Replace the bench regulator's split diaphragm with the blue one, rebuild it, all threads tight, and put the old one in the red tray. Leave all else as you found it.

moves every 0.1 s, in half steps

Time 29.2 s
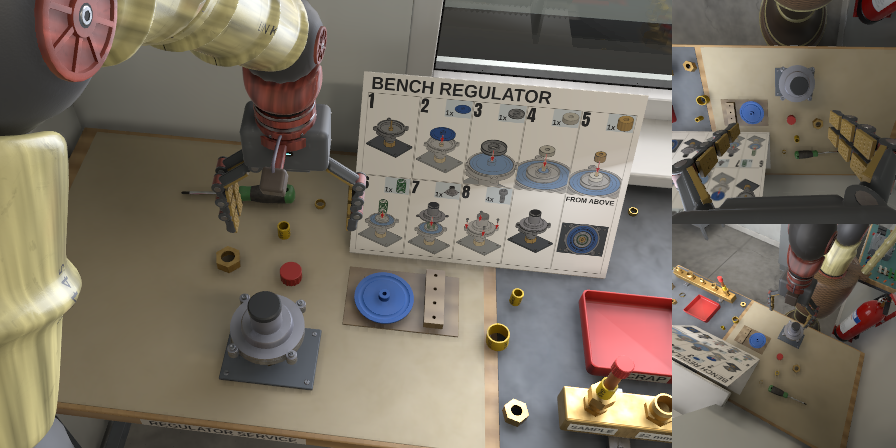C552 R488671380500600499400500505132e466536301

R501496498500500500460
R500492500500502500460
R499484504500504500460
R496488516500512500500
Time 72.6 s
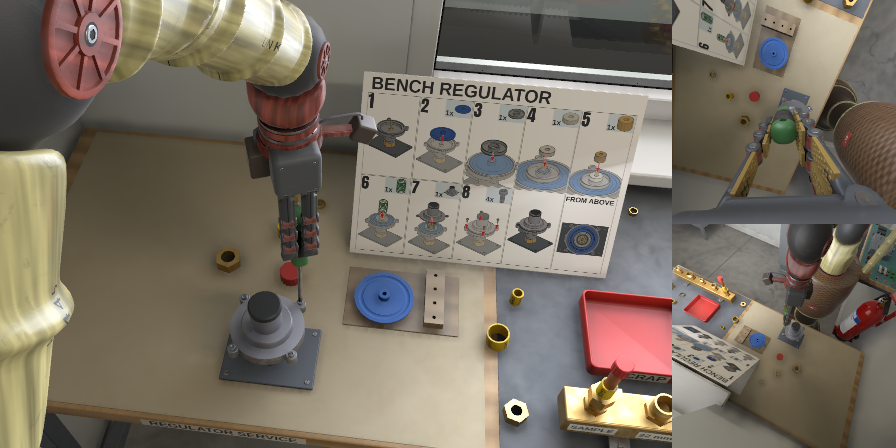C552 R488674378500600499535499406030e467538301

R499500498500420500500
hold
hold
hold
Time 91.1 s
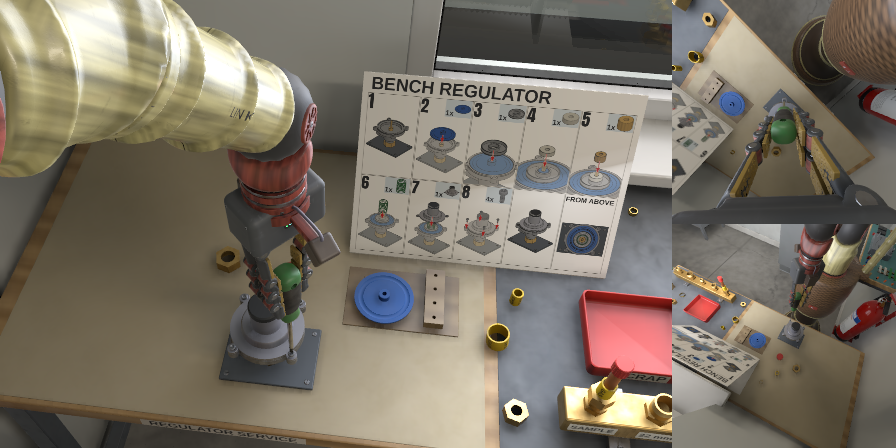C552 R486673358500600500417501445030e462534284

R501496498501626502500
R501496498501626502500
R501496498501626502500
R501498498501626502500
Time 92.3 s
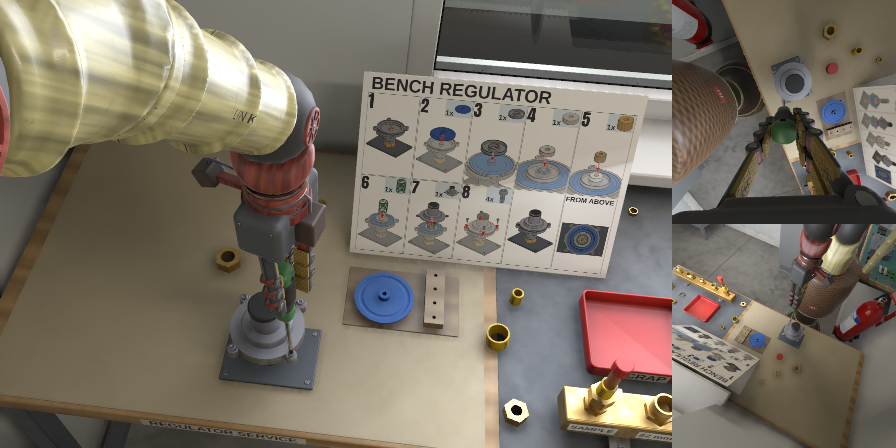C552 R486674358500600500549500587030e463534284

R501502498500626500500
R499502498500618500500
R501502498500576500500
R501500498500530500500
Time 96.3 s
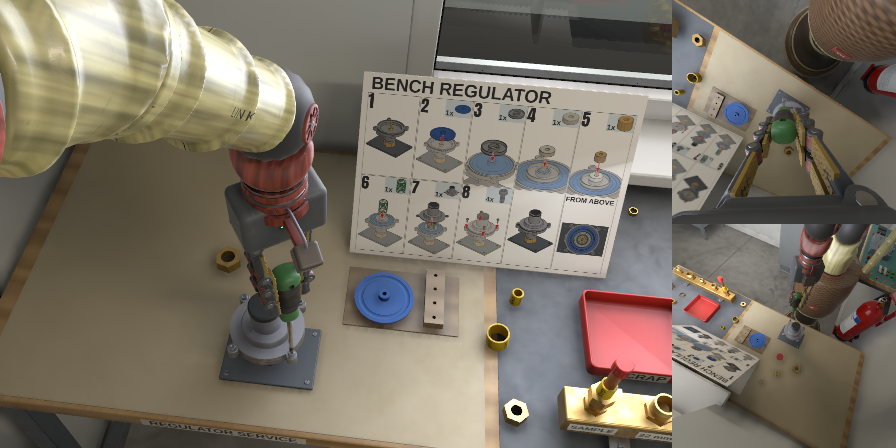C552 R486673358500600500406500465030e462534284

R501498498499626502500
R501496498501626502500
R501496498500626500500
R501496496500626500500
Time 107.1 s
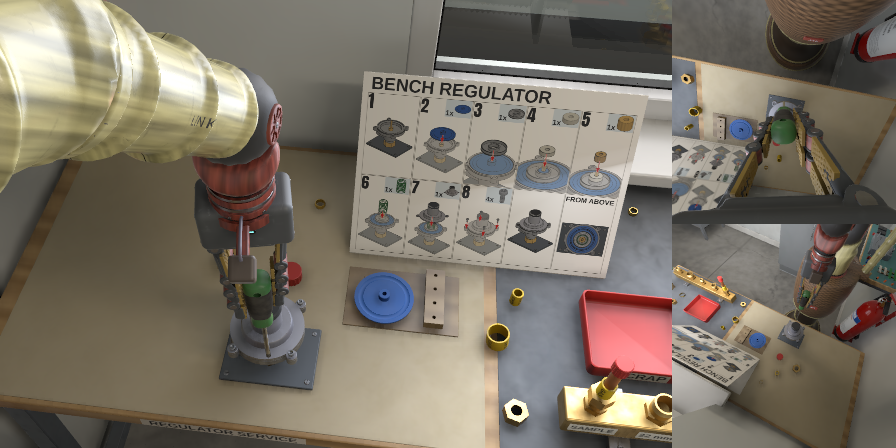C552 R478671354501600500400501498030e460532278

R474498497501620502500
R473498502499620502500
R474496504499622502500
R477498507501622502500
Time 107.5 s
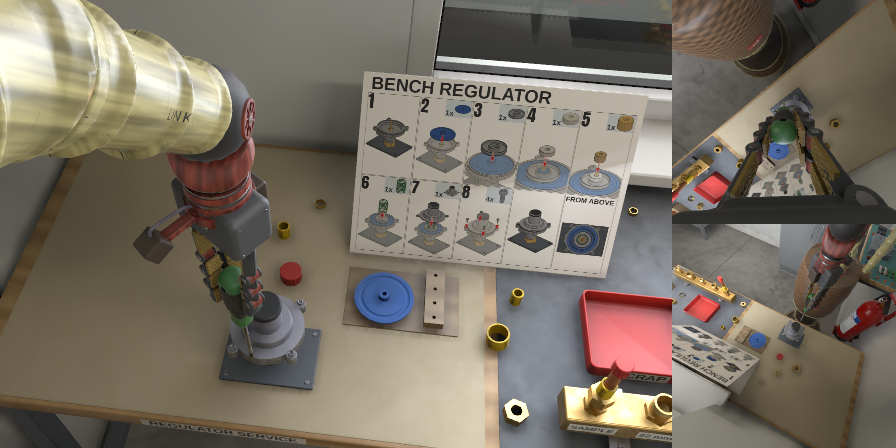C552 R473671355501600500433501575030e459532278

R479498506501620502500
R481498506501620502500
R483498507501620502500
R488498508501620502500
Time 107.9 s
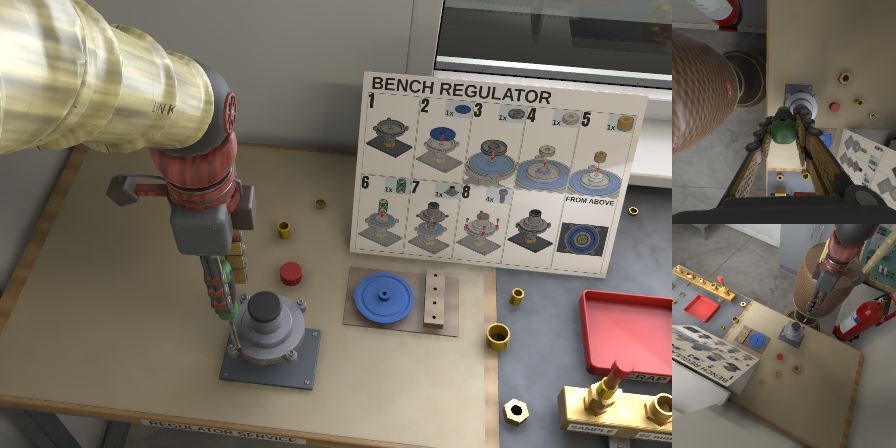C552 R469671357500600500512500599030e459533279

R490498507501620502500
R493498504501620502500
R496496501500612500500
R499496498500574500500
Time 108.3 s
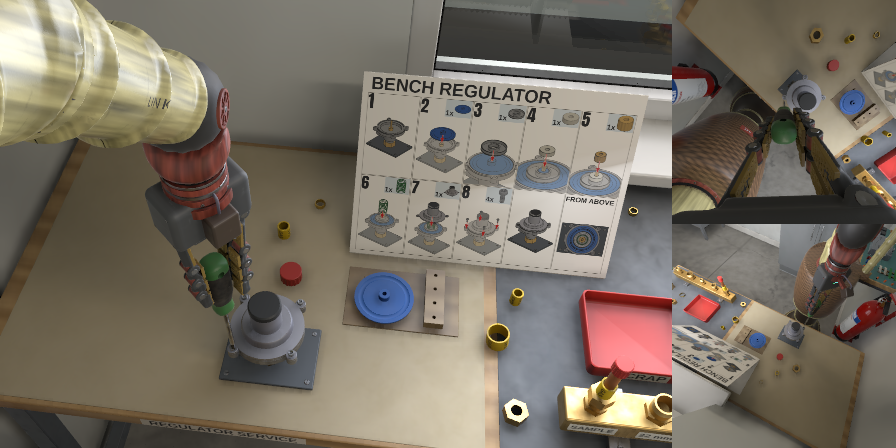C552 R467671358500600500580500561030e459533280

hold
hold
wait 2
R502496499500502500500
hold
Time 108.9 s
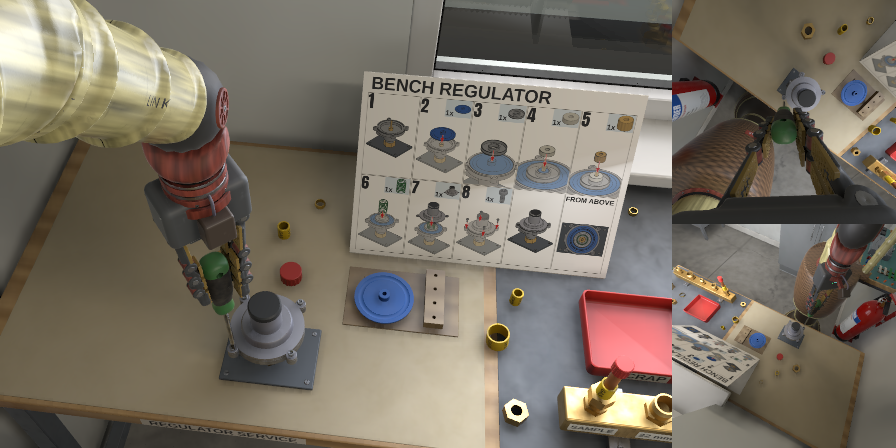C552 R467671358500600500583500555030e459533280

hold
hold
R499504502
R495510510
R497510509
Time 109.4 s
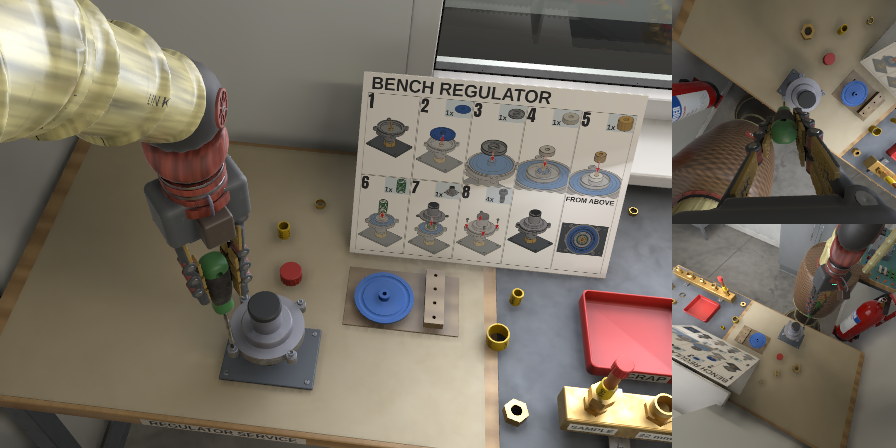C552 R466672359500600500583500555030e459533282

R499506504
R501504498
R501504496
R501502498502500499500
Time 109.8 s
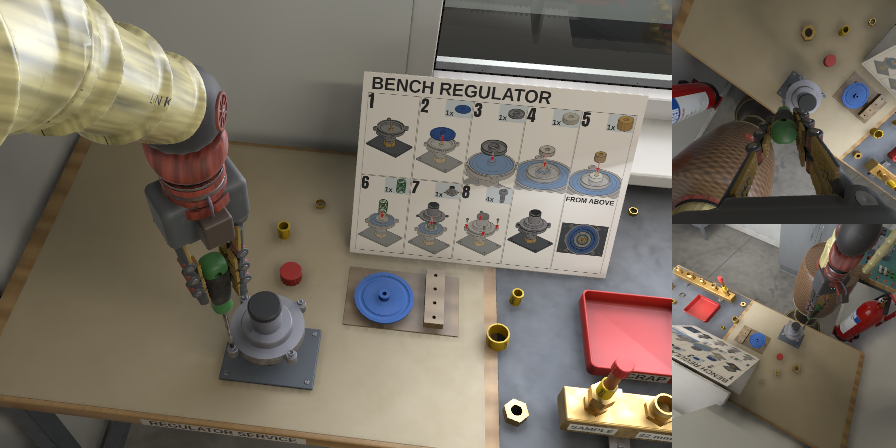C552 R466674360500600500583500555030e459533284

hold
hold
R504502499502450499500
R503502497502400499500
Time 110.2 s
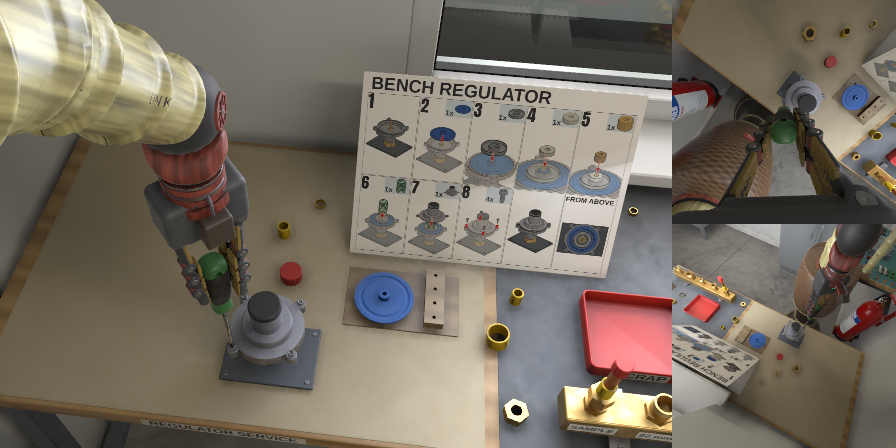C552 R466674360500600500576500564030e459533284

R503502497502374499500
R501502498501374498500
R502502499501374498500
R502502499501372498500
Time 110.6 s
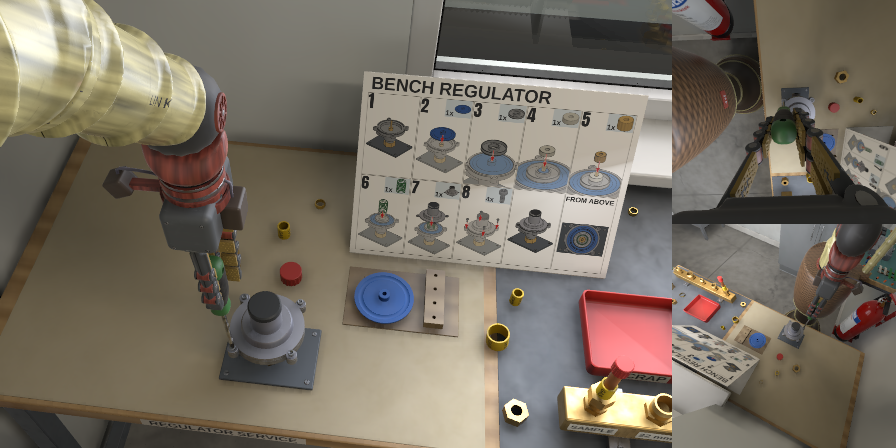C552 R466674360500600500499500600030e459534284

R504500499502372499500
R504500499502374499500
R502500499502374499500
R502500499501372498500
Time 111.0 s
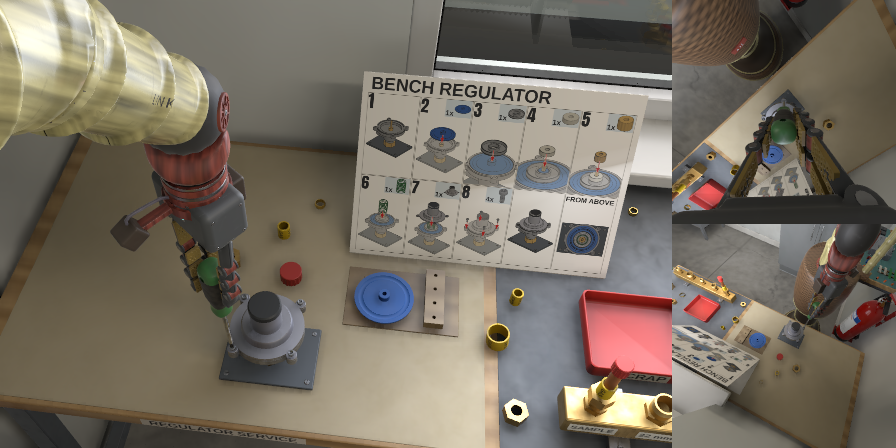C552 R466674360500600500421500562030e459534285

R502500499501372498500
R502500499501374498500
R501500498502374499500
R501500498502374499500
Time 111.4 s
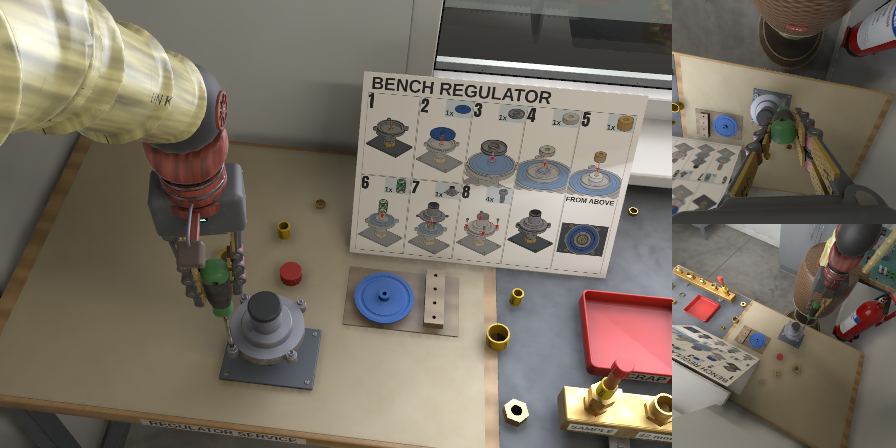C552 R466674360500600499403500478030e459534285

R501500498504374499500
R501500498501374498500
R502500499501372498500
R502500499501372498500
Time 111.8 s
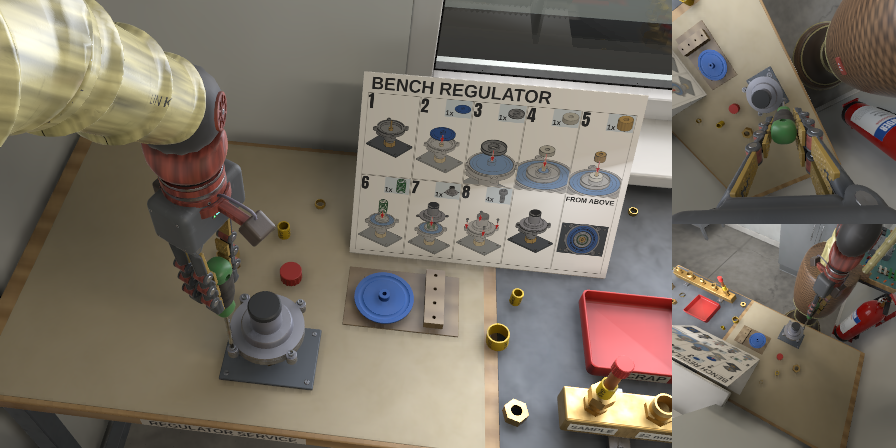C552 R466674360500600500456500410030e459534285

R501500498502374499500
R501500498502374499500
R501500498502374499500
R501500498502382499500
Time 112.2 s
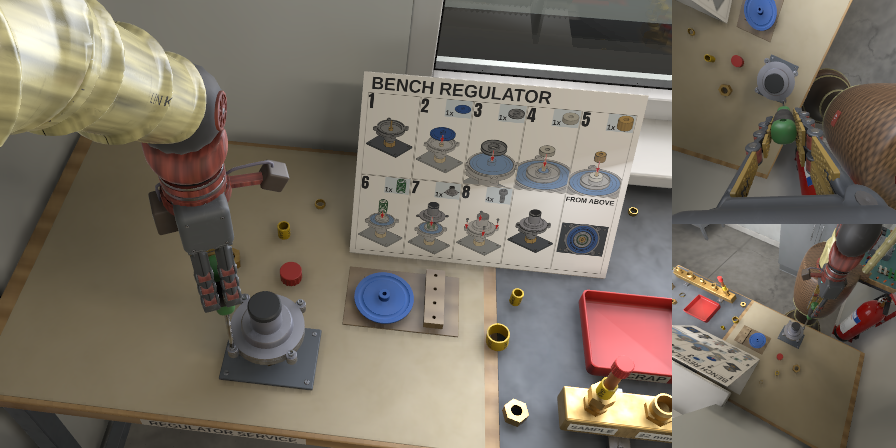C552 R466674360500600499542500409030e459534285

R501496498502422499500
R501492498502476499500
R501492498502542499500
R501494498502594499500
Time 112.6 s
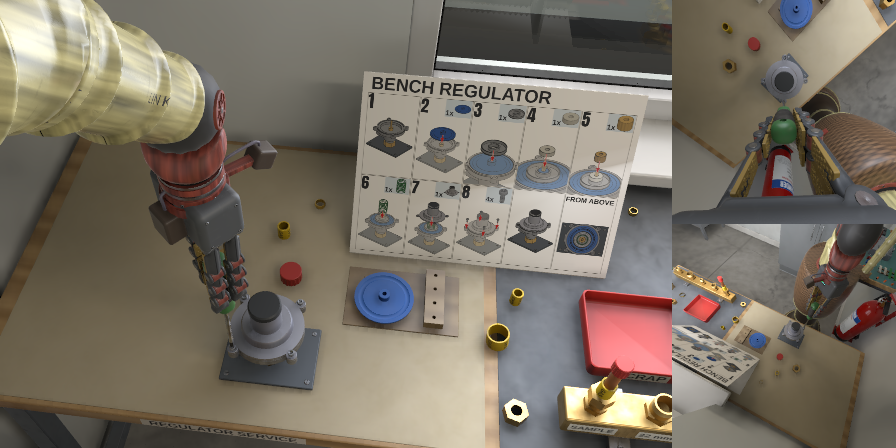C552 R466674360500600500561500421030e459533284

R501496498501620502500
R502496499501626502500
R502496499501626502500
R502498499500624500500
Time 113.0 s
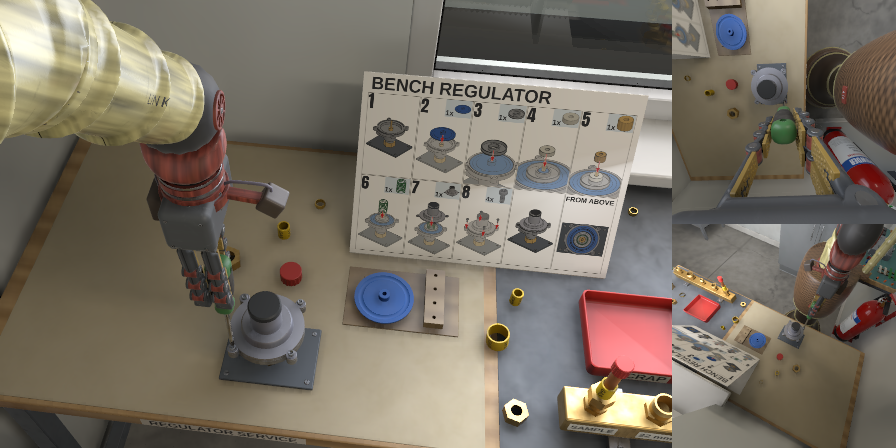C552 R466674360500600500479500402030e459533283

R501498498501624502500
R502496499501626502500
R504496499501626502500
R504496499501626502500
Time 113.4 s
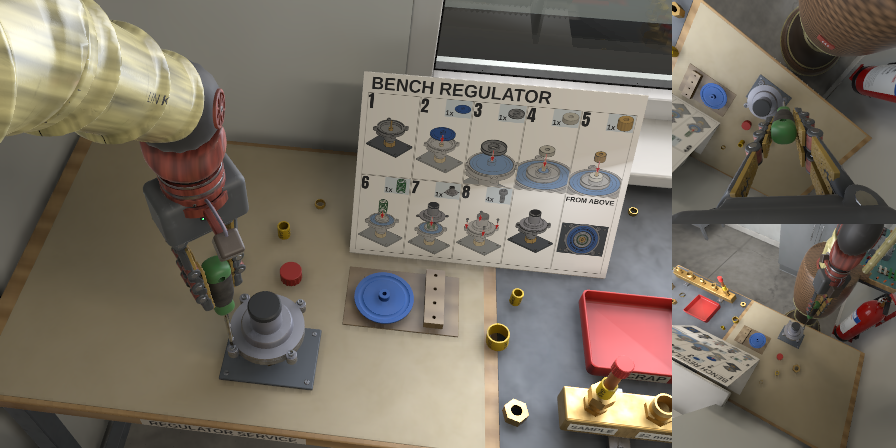C552 R466673361500600500411500455030e459533284

R503498497501626502500
R501498498501626502500
R501498496501626502500
R501498496498626501500
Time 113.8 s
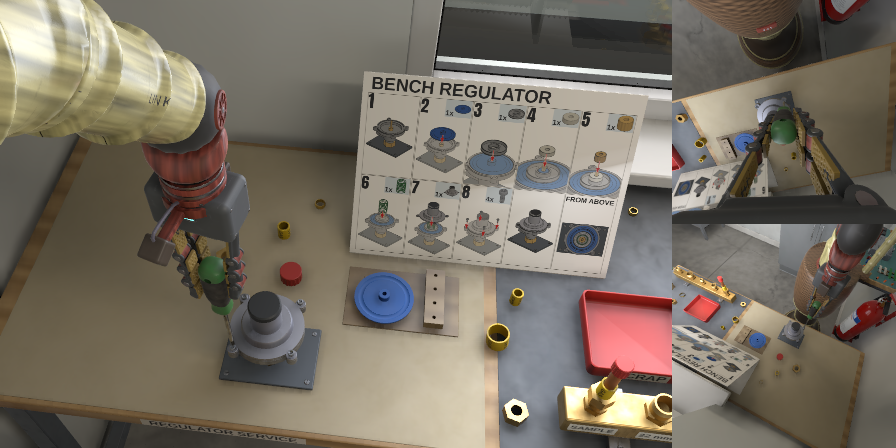C552 R466674360500600501409500541030e459533283

R503498497499626502500
R501498498501626502500
R501498498501626502500
R501500498500626500500
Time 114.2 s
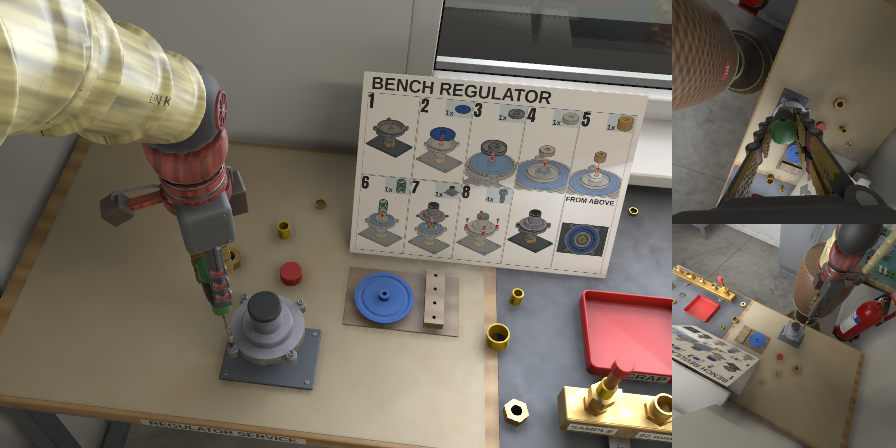C552 R466674360500600500475500597030e459533284

R501502498501626502500
R501502498500626500500
R501502498502626499500
R501502498502616499500
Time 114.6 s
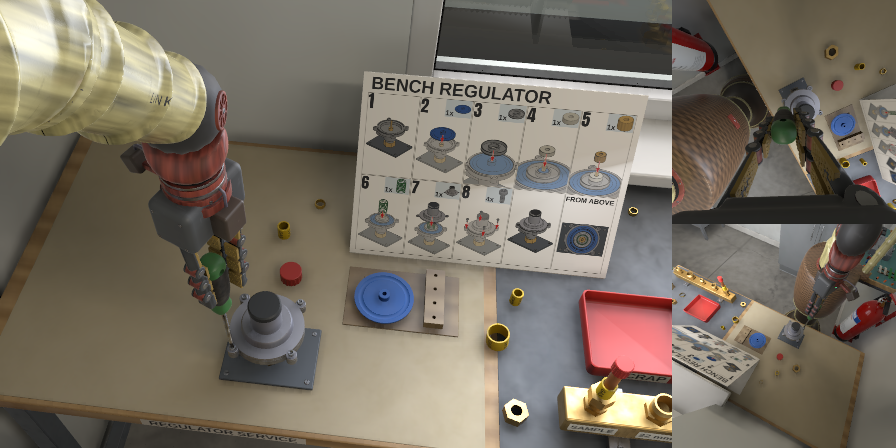C552 R466674360500600500560500580030e459533284

R501502498502576499500
hold
hold
R503500497502500499500
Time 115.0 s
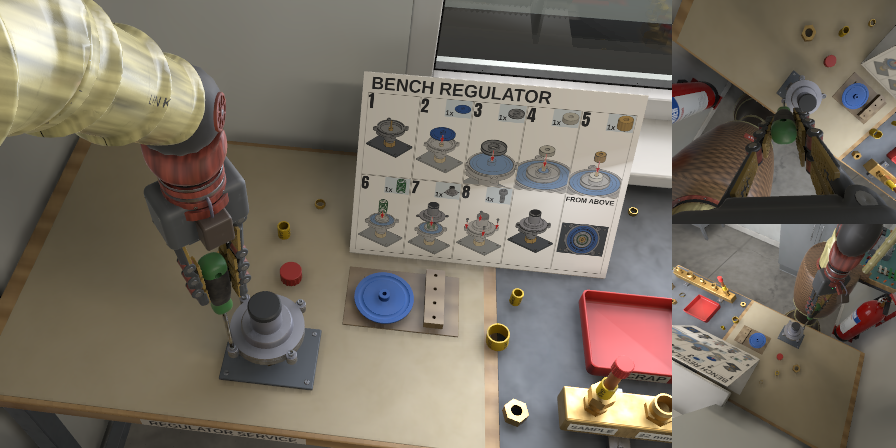C552 R466674360500600500583500556030e459533284

hold
R503500497502492499500
R502500499502448499500
R502500499501404498500
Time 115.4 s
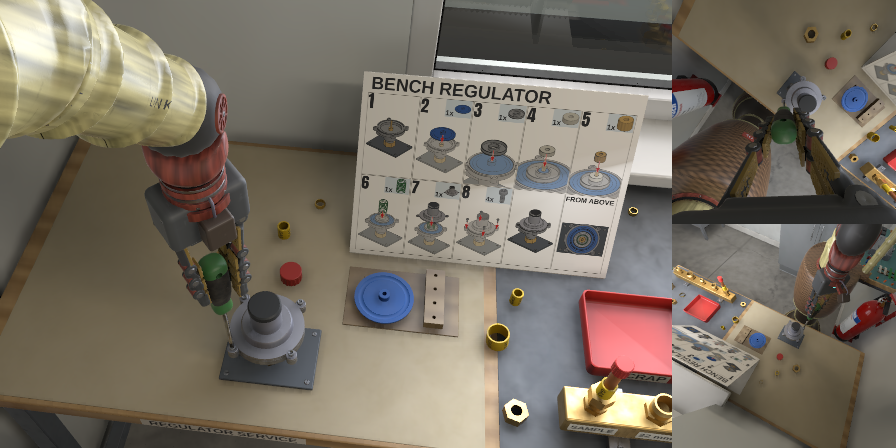C552 R466674360500600500575500566030e459533284

R502500499501378498500
R504500499502372499500
R504500499502370499500
R502500499501372498500
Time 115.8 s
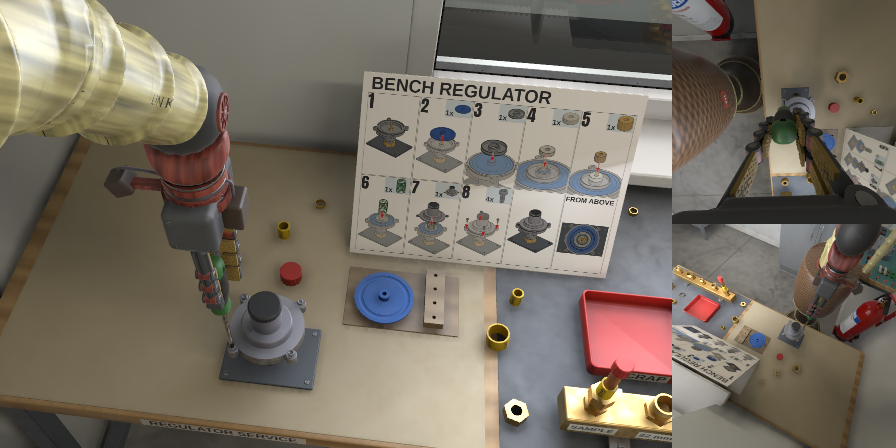C552 R466674360500600500499500600030e459533284

R502500499501372498500
R502500499501372498500
R504500499502370499500
R502500499502370499500
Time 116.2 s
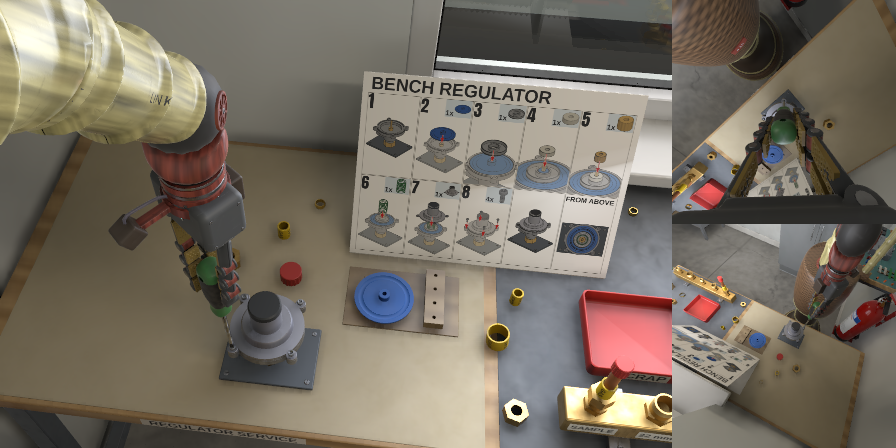C552 R466674360500600500422500562030e459534285

R502500499502372499500
R501500498503372497500
R501500498504372499500
R501500498502370499500
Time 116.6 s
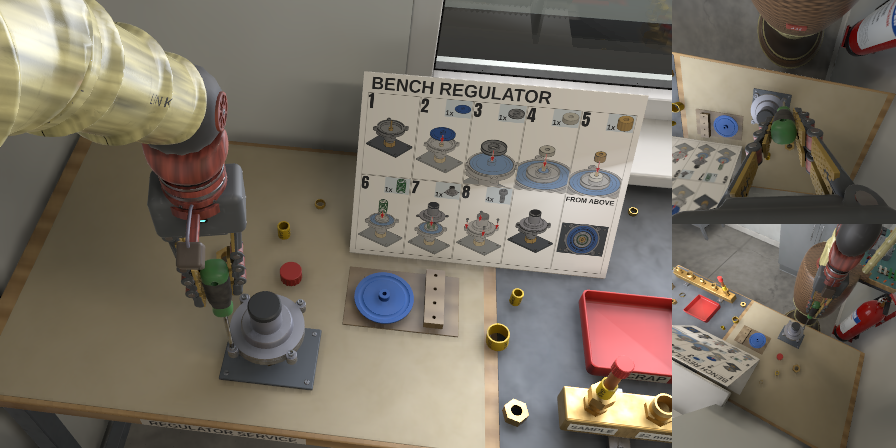C552 R466674360500600500402500478030e459533284

R502500499501370498500
R500500500501372498500
R501500498501372498500
R501500498502372499500
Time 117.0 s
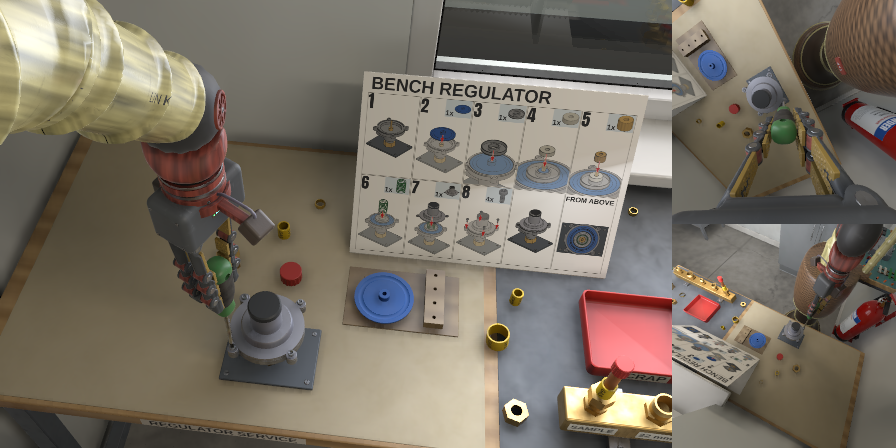C552 R466674360500600499456500410030e459534285

R501500498502372499500
R501500498502370499500
R501500498502370499500
R501500498502380499500
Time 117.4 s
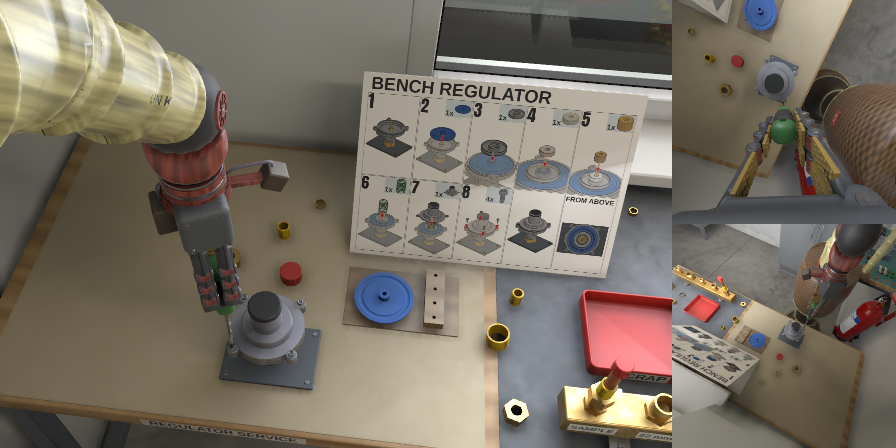C552 R466674360500600499542500409030e459534284

R501496498502422499500
R501492498502474499500
R501492498502540499500
R501492498502594501500
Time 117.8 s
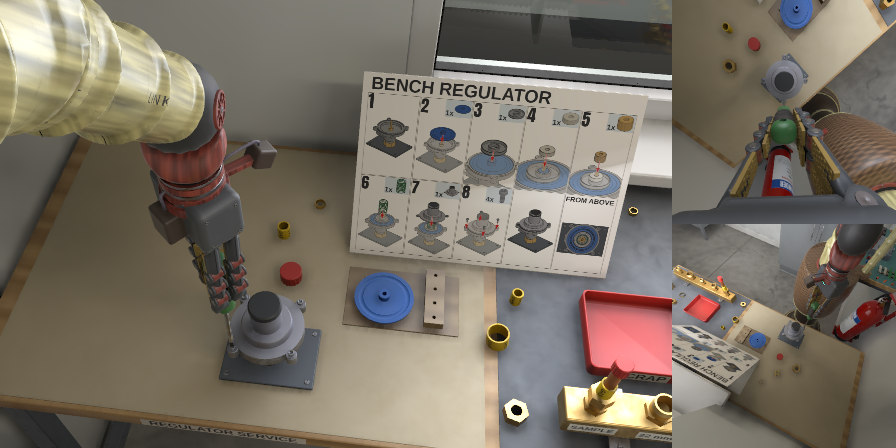C552 R466674360500600500561500421030e459533283

R501496498501620502500
R502496499501626502500
R502498499498626501500
R502498499498624501500
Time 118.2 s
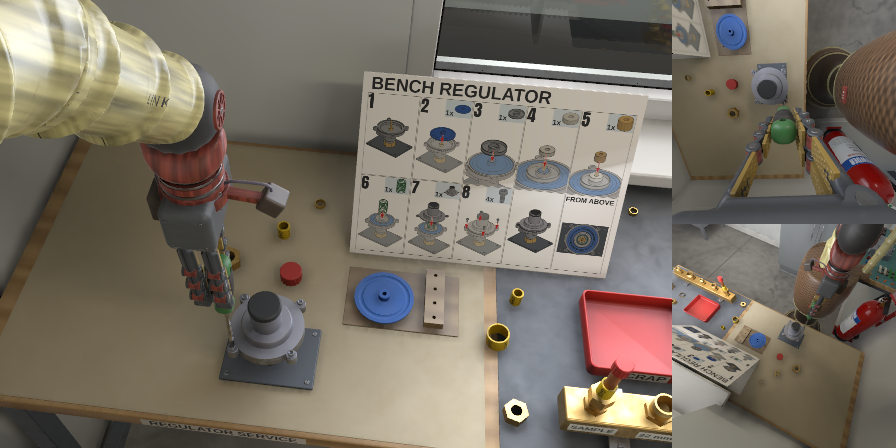C552 R466673360500600500479500402030e459533283

R501498498501624502500
R501496498501626502500
R503496497501626502500
R504496499501626502500
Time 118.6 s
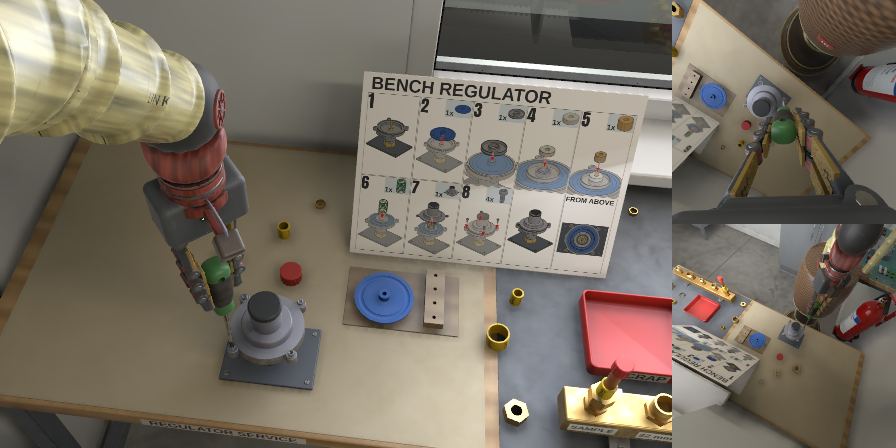C552 R466673360500600500411500455030e459533283

R504498499500626500500
R501496498500626500500
R501498498501626502500
R501496498501626502500
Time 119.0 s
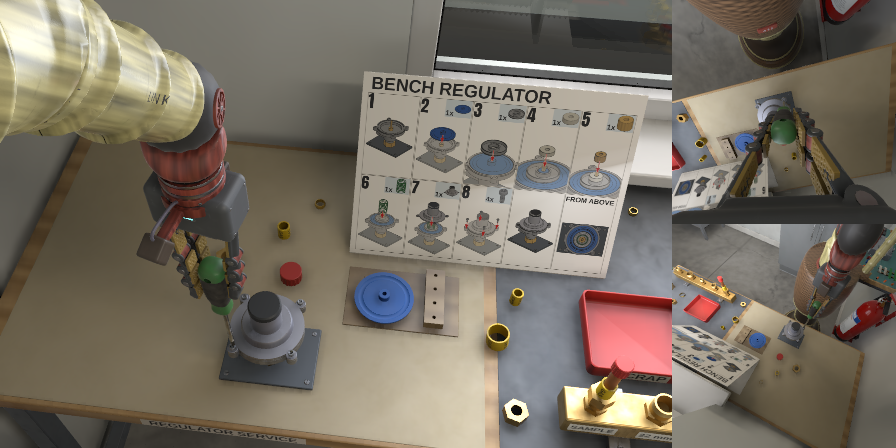C552 R466673360500600500409500541030e459533283

R503498497501626502500
R501498498501626502500
R501500496501626502500
R501500498501626502500
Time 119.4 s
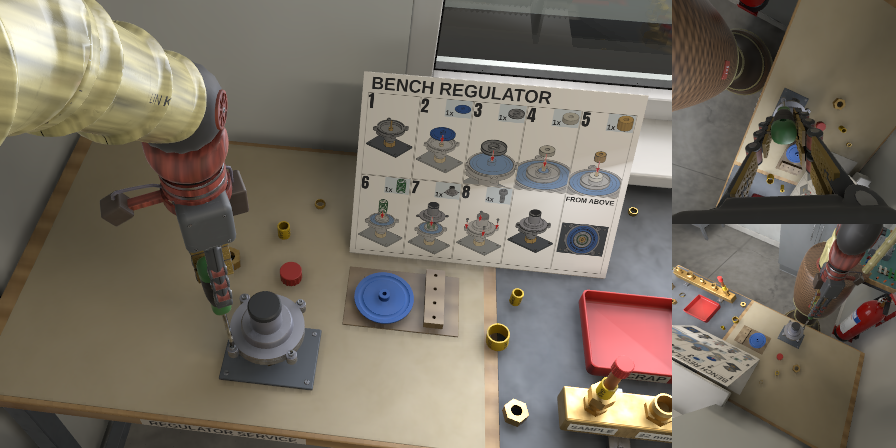C552 R466674360500600500475500597030e459533284

R501502498501626502500
R501502498500626500500
R501502498502626499500
R501502498502618499500
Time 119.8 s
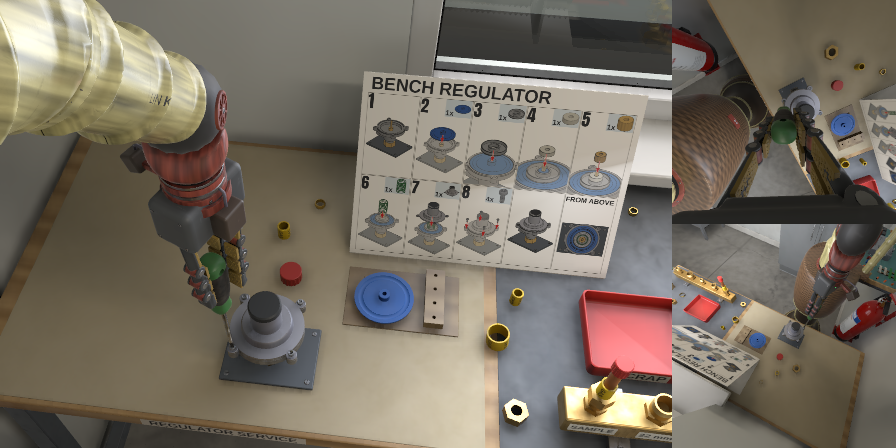C552 R466674360500600500559500580030e459533284

R501502498502576499500
R501502498502530499500
hold
hold
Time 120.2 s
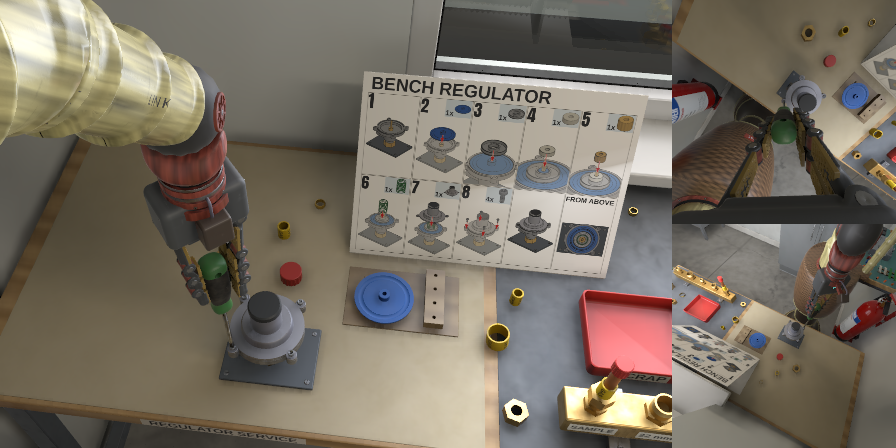C552 R466674360500600500583500556030e459533284

R504500499502450499500
R504500499502400499500
R504500499501374498500
R502500499501372498500
